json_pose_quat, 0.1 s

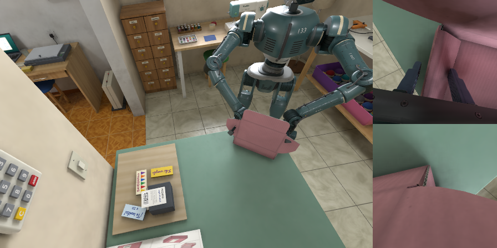R 491 -126 815, -4 1 -100, -18 -98 -1, 9. L 514 95 847, 15 -2 -99, -16 -99 0, 49. Base. Camera 1156 -134 1727, -57 -27 -78, -34 94 -8
{"right": {"position": [0.491, -0.126, 0.815], "rotation": [0.005, -0.996, 0.089, 0.020], "gripper": 0.009}, "left": {"position": [0.514, 0.095, 0.847], "rotation": [0.005, 0.994, -0.083, 0.075], "gripper": 0.049}, "base": [0.000, 0.000, 0.000]}

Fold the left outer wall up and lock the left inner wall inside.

{"right": {"position": [0.486, -0.126, 0.806], "rotation": [0.005, -0.996, 0.086, 0.026], "gripper": 0.000}, "left": {"position": [0.515, 0.097, 0.819], "rotation": [0.001, 0.994, -0.083, 0.074], "gripper": 0.034}}
